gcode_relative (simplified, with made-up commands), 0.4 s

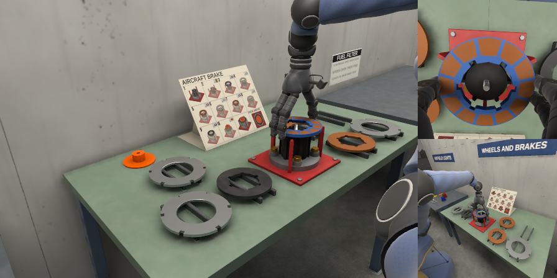R 338 -681 132, 1 1 -100, 52 86 1, 145, tips 0 -86 176, 15 82 177, -15 82 177. Base. Camera 244 291 513, 34 -85 -41, -94 -35 -4

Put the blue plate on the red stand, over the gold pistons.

G91 G1 X-0.6 Y0.3 Z-6.8 A0.0 B0.0 C0.0 S130.8
